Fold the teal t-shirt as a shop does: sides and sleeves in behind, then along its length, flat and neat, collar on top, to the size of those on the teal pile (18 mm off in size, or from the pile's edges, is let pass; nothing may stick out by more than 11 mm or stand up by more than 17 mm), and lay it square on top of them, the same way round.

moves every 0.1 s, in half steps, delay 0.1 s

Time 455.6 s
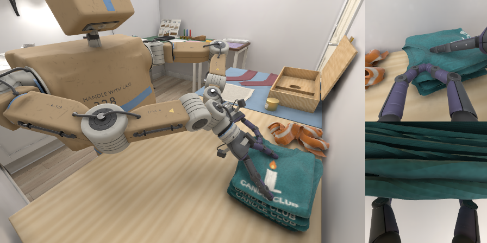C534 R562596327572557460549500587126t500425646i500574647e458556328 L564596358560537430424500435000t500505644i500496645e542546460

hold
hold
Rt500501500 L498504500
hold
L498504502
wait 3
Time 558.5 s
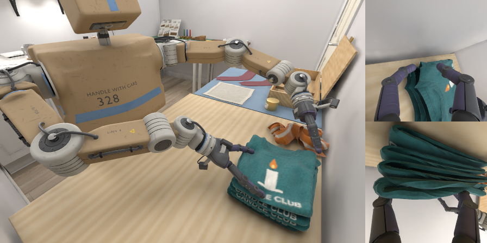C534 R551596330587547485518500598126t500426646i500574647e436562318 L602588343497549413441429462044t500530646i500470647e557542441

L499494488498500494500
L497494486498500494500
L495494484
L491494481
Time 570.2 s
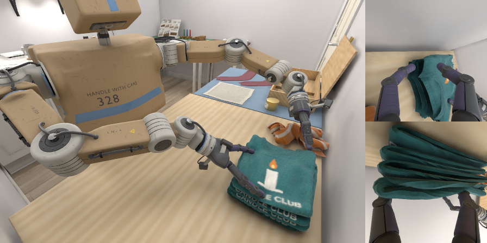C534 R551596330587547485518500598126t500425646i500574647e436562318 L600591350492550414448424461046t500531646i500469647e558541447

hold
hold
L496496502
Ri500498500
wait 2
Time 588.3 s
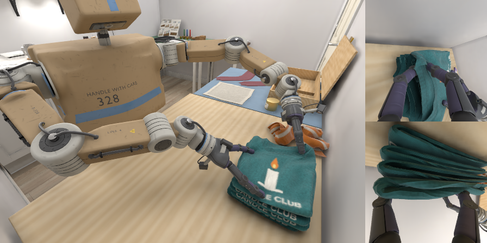C534 R551596330587547485518499598126t500425646i500574647e436562318 L591592344490550414448424461000t500507648i500491648e558540447

L494502504
Ri500499500
L496498502
hold
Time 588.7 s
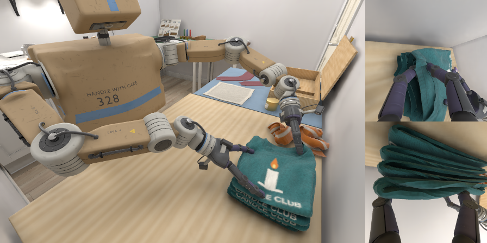C534 R551596330587547485518499598126t500425646i500574646e436562318 L590593345490550414448424461000t500507648i500491648e558540448

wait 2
L496496502500498498500i500511496
Lt500496497i500507497
L496494502t500503498i500500498
Ri500499501 L498492502t500503499i500498499
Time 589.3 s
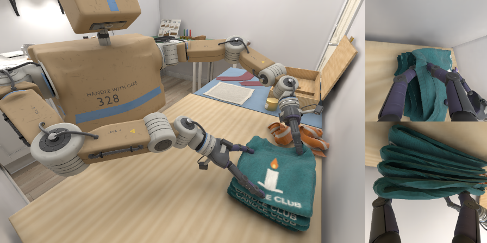C534 R551596330587547484518500598126t500425646i500574646e436562318 L590593345491550414448424461001t500509647i500492647e558540448

L498492502t500508499i500492499
L496492502i500493500
L496492502t500507500i500493500
Ri500498501 L496492502t500505500i500494500
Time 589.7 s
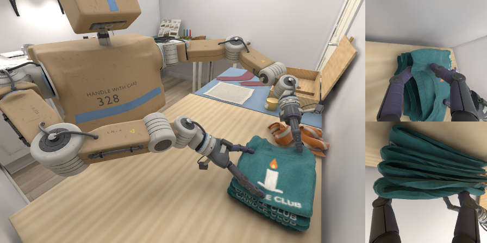C534 R551596330587547485518499598126t500425646i500574647e436562318 L590592345491550414448424461016t500517646i500484646e558539449

Lt500504500i500495500
L496492500t500505500i500494500
hold
L496492502t500505500i500495500
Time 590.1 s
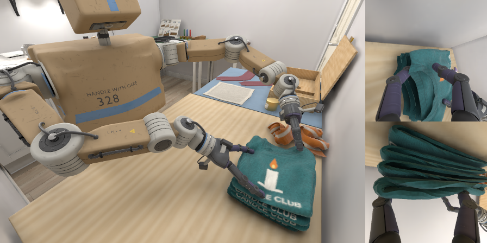C534 R551596330587547485518499598126t500425646i500574647e436562318 L590591345491550414448424461028t500523646i500478646e558539449

L498492504
L500492506t500505500i500495500
L502492508t500503500
Ri500499500 L504494508
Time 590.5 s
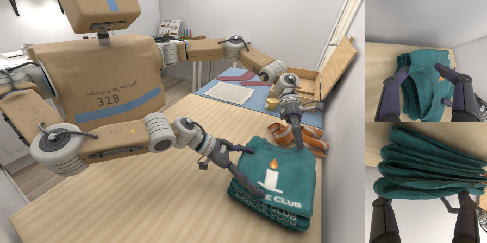C534 R551596330587547485518499598126t500425646i500574647e436562318 L591590346491550414448424461039t500528646i500473646e558539450

L505494510
L507496512
L509496515
L509496515
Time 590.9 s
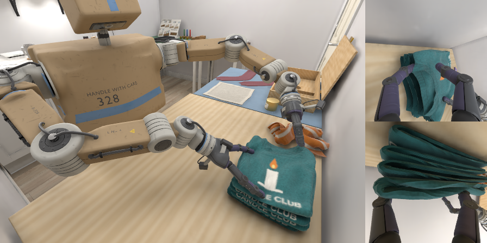C534 R551596330587547485518499598126t500425646i500574646e436562318 L593590349491550414448424461040t500528646i500472646e558539451

L507496514
L507496514
L509496515
L509494515
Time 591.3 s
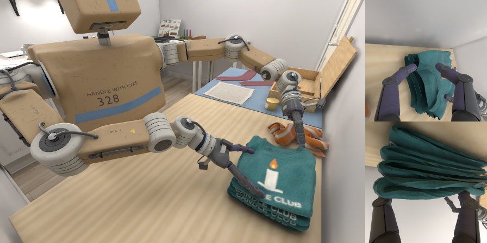C534 R551596330587547485518499598126t500425646i500574646e436562318 L595590351491550414448424461040t500528646i500472646e558539452

L505494510
L504494508
hold
hold
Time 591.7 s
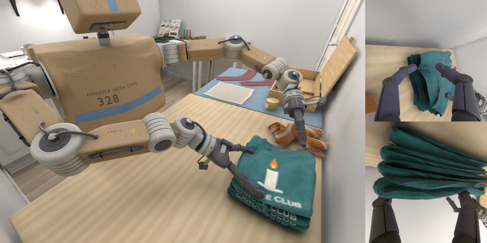C534 R551596330587547485518500598126t500425646i500574646e436562318 L597590353491550414448424461040t500528646i500472646e558539452

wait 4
Ri500498501
hold
hold
Lt500502500i500499500
R496498500 L496492502t500508500i500492500
L496488502
R496496500 L496482502
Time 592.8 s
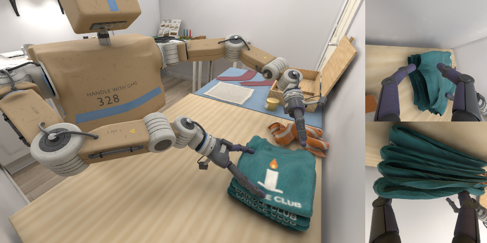C534 R551596330587547485518500598126t500425646i500574647e436562318 L597589353491550414448424461051t500534646i500467646e558539453

R496494500i500499501 L494478502
R496490500 L492476504500502496500
R496488500 L490476503500504494500
R496486500 L490476503501506490500
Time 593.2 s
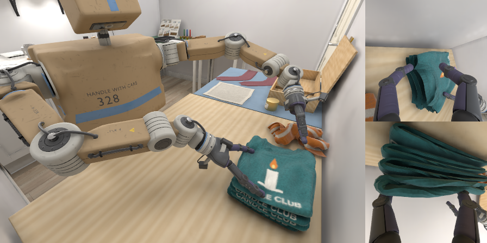C534 R551595330587547484518500598126t500425646i500574647e436562318 L596585354491551414446425461055t500536646i500464646e558536454

R498486500i500499500 L490480503503508488500
R498486500 L490484503503510486500
R498486502i500501499 L488488503503510484500
R496484502 L484492501505510484500
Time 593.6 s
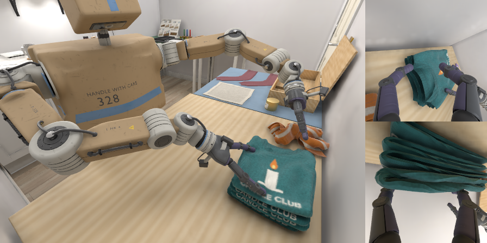C534 R551593329587547484518500598126t500425646i500573647e436560318 L595582354491553416436432464055t500536646i500464646e557533455

R496484502 L480494501505510484500e500500496
R496486500 L476494499503510484500e500500498
R496488500 L474494498503510484500e498494498
R496488502 L472494496503510484500
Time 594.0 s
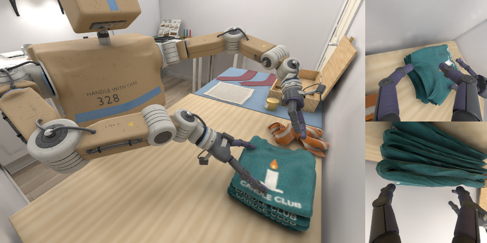C534 R551591330587547484518500598126t500425646i500574646e437560318 L591582354491556418427440467055t500536646i500464646e557531456

R496486500 L470492496503510484500
R498488500 L468492496503510486500
R498490500 L468496496505510486500e500498496
L474496496503508488500
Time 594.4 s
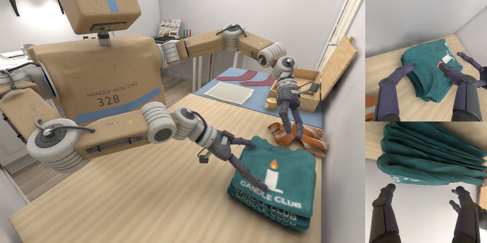C534 R551589330587547484518500598126t500425646i500574646e437559318 L585581353492559420419449471055t500536646i500464646e557528457

R496494502 L482498499502506492500
L488498499
R496496500
hold
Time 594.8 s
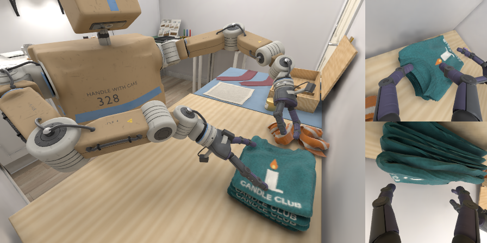C534 R551588330587547484518500598126t500425646i500574646e437558318 L583582353492560421416453473055t500536646i500464646e557528457

hold
R496494500 L498494496
R494492500 L499492490
R492490500 L499490482
R490488499 L499488476
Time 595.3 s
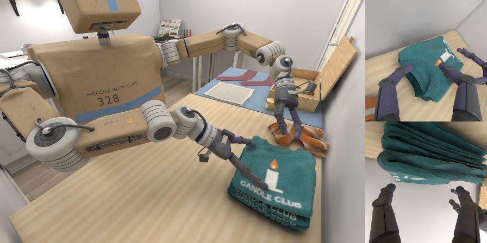C534 R550588330587547484518500598126t500425646i500574646e436558317 L583581351491560421416452473055t500536646i500464646e556528455

R488486499 L502488472
R486484497 L502488472
R484480497 L500488470
R482480497 L500488470500498498500
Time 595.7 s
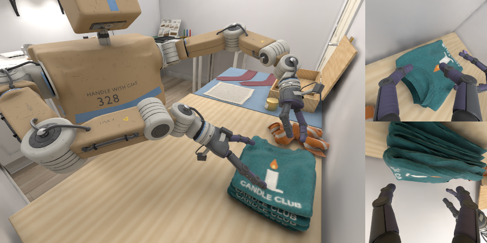C534 R548585329587547484518500598126t500425646i500574646e435557316 L584579345491560421416452473055t500536646i500464646e556527448

R480480495 L500490470
R478480495 L500492470
R476480493 L498494470500500500500
R477480491 L498494470
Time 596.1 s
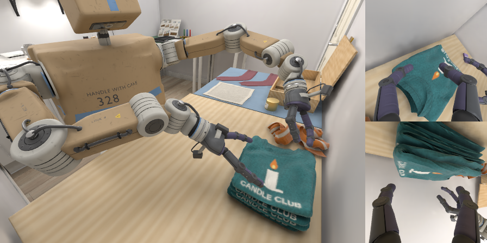C534 R545582328587547484518500598126t500425646i500574646e433556313 L585578339492560421416453472055t500536646i500464646e554528441

R474480492 L498494470
R473482490 L496494470
R471482490 L496494470
R471484488 L496494470
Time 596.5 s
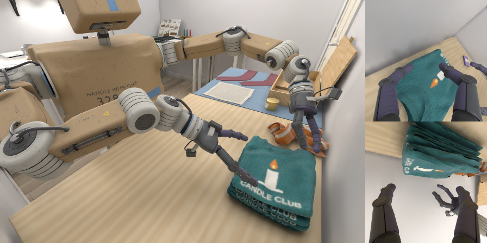C534 R540578326587547484518500598126t500425646i500574646e429556310 L585577332492560421416453473055t500536646i500464646e552529433

R473486490 L494494468
R475488490 L494494468
R479490491 L494496468
R481490491 L494498472
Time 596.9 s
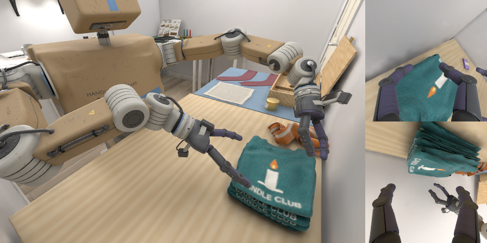C534 R535576324587547484518500598126t500425646i500574646e426555307 L585577325492560421416453473055t500536646i500464646e549531425

R486492495 L493496478
R490494497 L493496486
L494496494
L496496500
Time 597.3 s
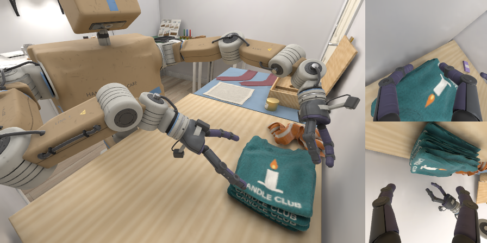C534 R533575322587547484518500598126t500425646i500574646e425555306 L584577320492561421416453472055t500536646i500464646e547533420

R496496502
hold
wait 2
R498498502
L494498506
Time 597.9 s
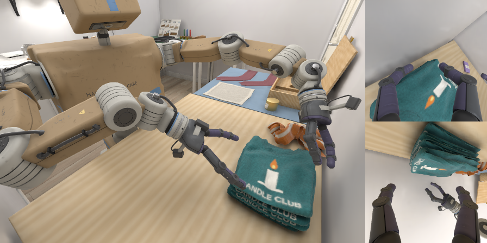C534 R533575323587547484518500598126t500425646i500574646e425555306 L585577320492560421416453472055t500536646i500464646e546533419

hold
hold
hold
L496494506
R498496500 L496492508t500504500i500496500
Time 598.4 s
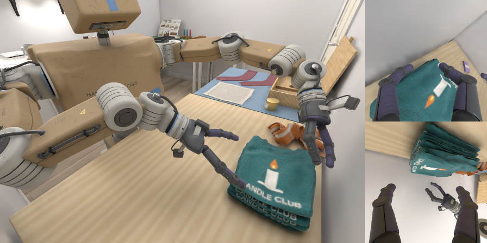C534 R533575323587547484518500598126t500425646i500574646e425555306 L584577320492560421416453473055t500536646i500464646e547532420

R498494502 L495488510
R498492504 L495486514t500505500i500495500
R498490504 L497482518t500506500i500494500
R498488504 L497478520t500505500i500494500
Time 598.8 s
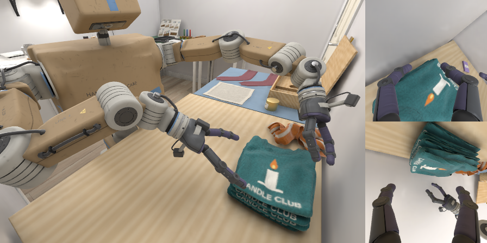C534 R533575323587547484518500598126t500425646i500574646e425554306 L585575322492560421416453472065t500541646i500460646e548530423

R498488504 L497476524t500507500i500493500
R498488504 L496476526
R498488504 L496474530t500507500i500493500
R498486504 L498474532
